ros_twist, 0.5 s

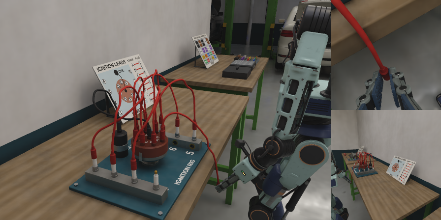R 234 387 731, 57 -17 -80, -29 -96 0, 15. Base. Camera 92 1185 1328, 39 -85 -36, -91 -42 0

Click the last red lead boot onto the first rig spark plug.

twist: {linear: {x: -0.025, y: 0.011, z: 0.084}, angular: {x: 0.00, y: 0.00, z: 0.00}}
gripper: {position: 0.000}
cmd_vel: {linear: {x: 0.000, y: 0.000}, angular: {z: 0.000}}
